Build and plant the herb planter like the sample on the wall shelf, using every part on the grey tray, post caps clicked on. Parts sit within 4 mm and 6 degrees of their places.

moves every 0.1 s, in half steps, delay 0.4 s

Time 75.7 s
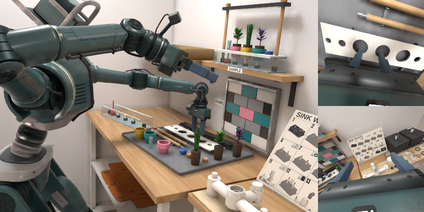C514 R534525438590540515516500401110e432514377 L556617596500600500446500584046e482556599

hold
hold
L500500500500500500460
L500500500500500500460
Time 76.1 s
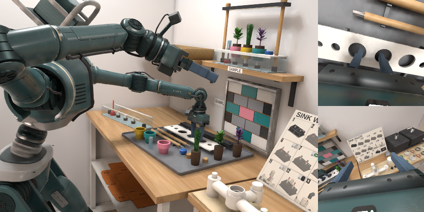C514 R534525438590540515516500401110e432514377 L556624597500600500446500584046e481560599

L500500500500500500460
hold
hold
hold
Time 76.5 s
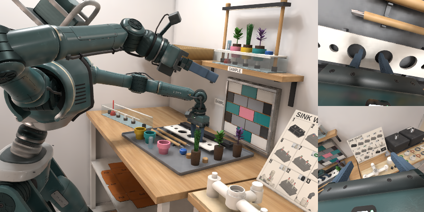C514 R534525438590540515516500401110e432514377 L556626597500600500446500584036e481560598

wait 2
L496478501
L489458504
L467442513
L441440524500498500500
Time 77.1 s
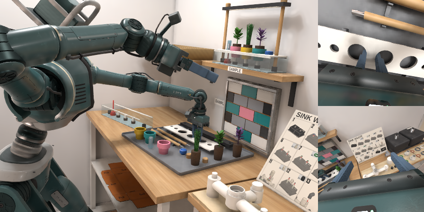C514 R534525438590540515516500401110e432514377 L556626597500600500446500584025e481560598

L422442537
L410450545498496501500
L406460553499496503500
L405468557499496503500
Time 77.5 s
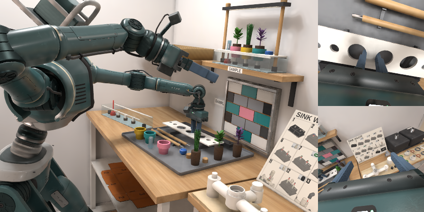C514 R534526438590540515516500401110e432514377 L552618598500600501446500584025e478557605

L407474563501496502500
L407478567501494502500
L409482569
L412486572501496502500
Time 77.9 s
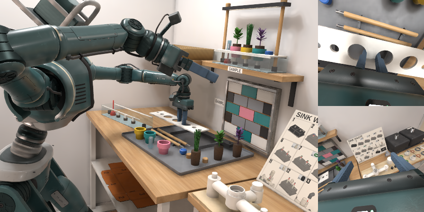C514 R534525438590540515516500401110e432514377 L534608607501600500444500583025e461553623

L413488574501496502500
L415490575500496500500
L417492579500496500500
L420492582501494502500
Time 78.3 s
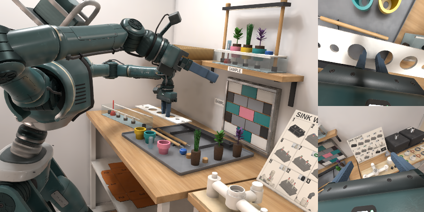C514 R534525438590540515516500401110e432514377 L515603620500600500441500581025e441550634

L422492583501494502500
L424492582
L425494584500496500500
L427496584501494502500e446490495
